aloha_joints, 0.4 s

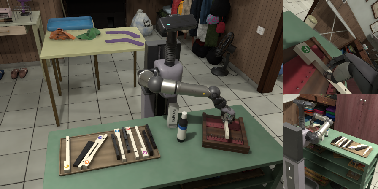R joints 113 8 78 86 -76 -47 15, 473 196 86, 2 1 -100, 45 89 1, 9, tips 13 28 104, 20 50 105, 5 50 105, -9 36 47. Torso joints 665. Base. Camera 1377 -507 945, -81 20 -55, 23 97 2
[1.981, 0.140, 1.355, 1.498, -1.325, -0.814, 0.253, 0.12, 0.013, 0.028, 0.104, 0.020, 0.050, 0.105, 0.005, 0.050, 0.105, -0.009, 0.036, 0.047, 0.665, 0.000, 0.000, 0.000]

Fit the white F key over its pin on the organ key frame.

[1.979, 0.133, 1.351, 1.497, -1.328, -0.807, 0.260, 0.00, 0.014, 0.041, 0.100, 0.019, 0.044, 0.103, 0.005, 0.045, 0.103, -0.009, 0.037, 0.047, 0.665, 0.000, 0.000, 0.000]
